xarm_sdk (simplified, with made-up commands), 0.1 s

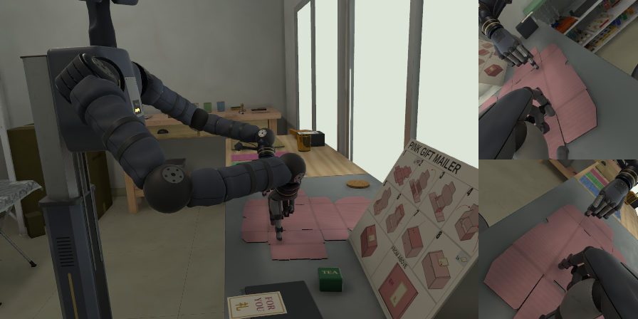R 501 -139 21, 0 0 -100, -8 100 0, 59, tips 22 -4 126, 18 98 126, 6 43 74, -10 40 67, -21 39 60. L 494 146 19, 0 -8 -100, 9 99 -8, 29, tips 16 -17 107, 16 -78 107, 6 -43 74, -10 -40 66, -21 -39 60. Base. Camera 380 -1100 442, 3 97 -22, 100 -4 -6
right.set_servo_cartesian([500.9, -138.9, 21.2, -179.8, 0.1, -175.3])
right.set_gripper_position(525)
right.move_thumb(21.7, -3.6, 125.6)
right.move_index(17.5, 98.2, 126.3)
right.move_middle(6.0, 43.3, 74.5)
right.move_ring(-9.9, 40.4, 66.5)
right.move_little(-21.5, 38.7, 59.8)
left.set_servo_cartesian([493.9, 146.0, 19.4, -175.3, 0.4, 175.1])
left.set_gripper_position(257)
left.move_thumb(15.7, -16.7, 106.6)
left.move_index(16.1, -78.0, 107.2)
left.move_middle(6.1, -43.5, 74.4)
left.move_ring(-9.9, -40.2, 66.1)
left.move_little(-21.4, -39.3, 59.7)
base.move(0.0, 0.0, 0.0)

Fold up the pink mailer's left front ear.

right.set_servo_cartesian([500.6, -144.8, 10.0, -179.9, -0.1, -175.3])
right.set_gripper_position(568)
right.move_thumb(15.8, -7.0, 124.7)
right.move_index(15.5, 100.8, 125.6)
right.move_middle(5.8, 43.2, 75.1)
right.move_ring(-10.3, 40.4, 65.7)
right.move_little(-21.3, 38.8, 59.7)
left.set_servo_cartesian([475.7, 142.0, 1.4, -175.2, 0.0, 174.6])
left.move_thumb(15.6, -16.4, 106.5)
left.move_index(16.0, -78.1, 107.3)
left.move_middle(6.1, -43.5, 74.5)
left.move_ring(-10.0, -40.2, 66.7)
left.move_little(-21.4, -39.3, 60.4)
base.move(0.2, 0.0, 0.0)
